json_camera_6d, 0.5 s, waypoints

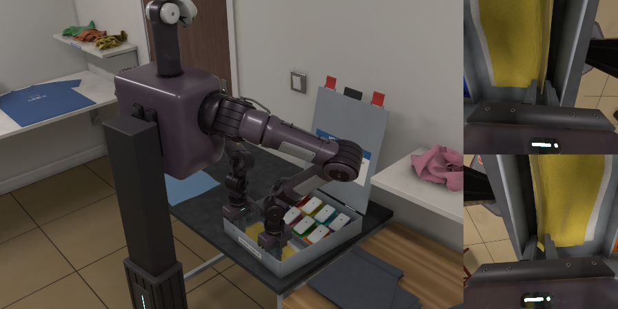R 148 353 1659, 6 88 47, 81 -32 48, 15. L 31 278 1810, 6 87 48, -81 32 -48, 15. Base. Camera 1137, -6 -88 -48
{"right": {"position": [0.148, 0.353, 1.659], "rotation": [-0.578, -0.355, 0.735, 0.813, -0.322, 0.484], "gripper": 0.015}, "left": {"position": [0.031, 0.278, 1.810], "rotation": [0.578, 0.361, -0.731, -0.813, 0.324, -0.483], "gripper": 0.015}, "base": [0.000, 0.000, 0.000]}

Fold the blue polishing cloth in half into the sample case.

{"right": {"position": [0.144, 0.321, 1.645], "rotation": [-0.577, -0.356, 0.735, 0.814, -0.322, 0.484], "gripper": 0.015}, "left": {"position": [0.028, 0.248, 1.795], "rotation": [0.578, 0.361, -0.732, -0.814, 0.324, -0.483], "gripper": 0.015}, "base": [0.000, 0.000, 0.000]}
